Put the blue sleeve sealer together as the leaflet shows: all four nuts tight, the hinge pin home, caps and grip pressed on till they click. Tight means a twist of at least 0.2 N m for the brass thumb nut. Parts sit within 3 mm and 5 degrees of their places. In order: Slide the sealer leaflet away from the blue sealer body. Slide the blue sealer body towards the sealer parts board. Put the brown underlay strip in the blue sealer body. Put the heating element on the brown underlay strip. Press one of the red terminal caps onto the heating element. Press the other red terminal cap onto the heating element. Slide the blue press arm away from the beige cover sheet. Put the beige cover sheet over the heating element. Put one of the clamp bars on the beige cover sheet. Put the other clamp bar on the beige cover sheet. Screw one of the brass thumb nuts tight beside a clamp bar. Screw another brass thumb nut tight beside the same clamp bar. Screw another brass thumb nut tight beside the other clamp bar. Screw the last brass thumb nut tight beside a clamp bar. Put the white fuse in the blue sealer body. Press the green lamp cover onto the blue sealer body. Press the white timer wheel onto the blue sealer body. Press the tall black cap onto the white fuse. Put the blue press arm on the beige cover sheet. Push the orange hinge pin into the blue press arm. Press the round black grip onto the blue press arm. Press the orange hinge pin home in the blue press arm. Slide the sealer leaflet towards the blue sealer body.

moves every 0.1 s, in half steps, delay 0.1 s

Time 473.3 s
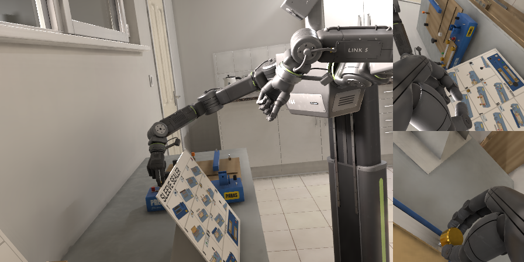C511 R454607587500600500491500400018t512522605i520552605m506553605r492536547l482535543e511545654 L540542480447582478508479403000t515469591i516452592m506463562r492466556l482467550e636509461

hold
R502498504
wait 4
R502504502
R502510500
R502514500
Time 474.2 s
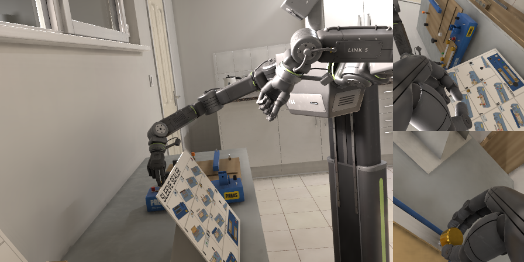C511 R454607587500600500491500400018t512522605i520552605m506553605r492536547l482535543e511545654 L540542480447582478508479403000t515469591i516452592m506463562r492466556l482467550e636509461

R502512500
R502510500
R502508500
R502506500
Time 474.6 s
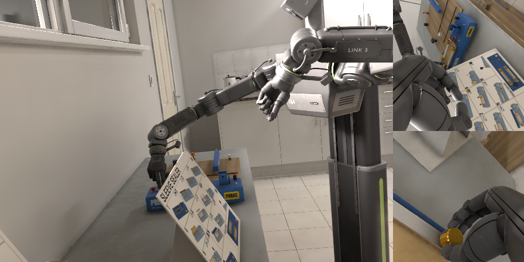C511 R454610587500600500491500400018t512522605i520552605m506553605r492536547l482535543e511546653 L540542480447582478508479403000t515469591i516452592m506463562r492466556l482467550e636509461

R504506502
R504506504
R502506504
R500504504
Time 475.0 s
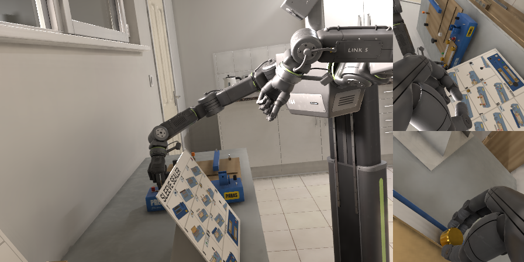C511 R454611587500600500491500400018t512522605i520552605m506553605r492536547l482535543e511547652 L540542480447582478508479403000t515469591i516452592m506463562r492466556l482467550e636509461

R500504502
R500506502t500511497i499495499
R500504502500508500500
R500504502502546500500
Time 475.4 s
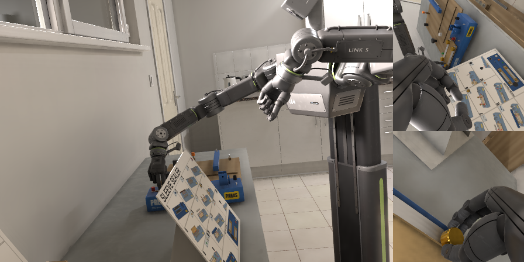C511 R454612587500600500491500400017t513522605i520552605m506553605r492536547l482535543e511547652 L541542480447582478508479403000t515469591i516452592m506463562r492466556l482467550e636509461

R500504502502592500500
R502504502500624502500
R502502502496634502500
R502500500494638503500
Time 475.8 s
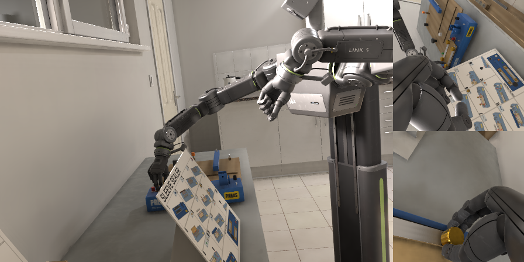C511 R454612587500600503451503413017t512523604i520552606m506554605r492536547l482535543e512544658 L541542480447582478508479403000t515469591i516452592m506463562r492466556l482467550e636509461

R500502500496640502500
R498502500498642504500
R498502502498634504500
R500502502500596504500
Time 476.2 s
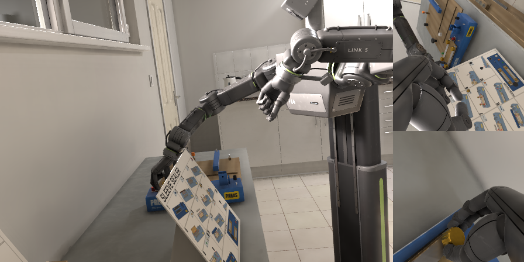C511 R454612587501600500403501476017t511523604i520552605m506554605r492536547l482535543e513547656 L540542480447582478508479403000t515469591i516452592m506463562r492466556l482467550e636509461

R500504502500552504500
Rt503510497
hold
R502502502
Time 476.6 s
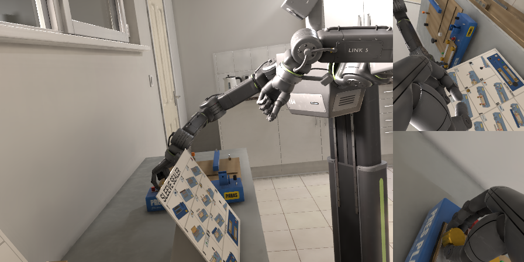C511 R454612586499600500402499519017t510523604i520551605m506554605r492536547l482535543e512552649 L540542480447582478508479403000t515469591i516452592m506463562r492466556l482467550e636509461

R502502502500498500500t503508499i500497499m499496499
R502502504500488498500t501503500i500499500m500499500
R502500504500472498500t500499500i500501500m500501500
R502500504500442498500t499499500i500501500m501502500
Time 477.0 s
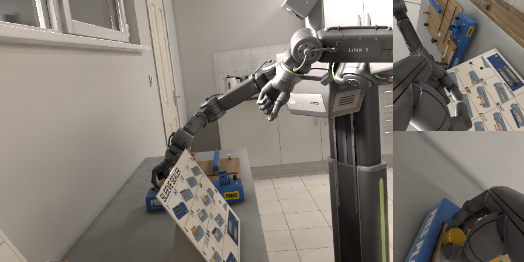C511 R454612587499600500401499517018t511522604i520552605m505554605r492536547l482535543e512551649 L540542480447582478508479403000t515469591i516452592m506463562r492466556l482467550e636509461

R502500504500414500500t499498500i500502500m500502500e504474550
R502500504500394500500t499498500i500502500m500503500
R502498504500388500500t499497500i499503500
R502498502498388498500t499499500
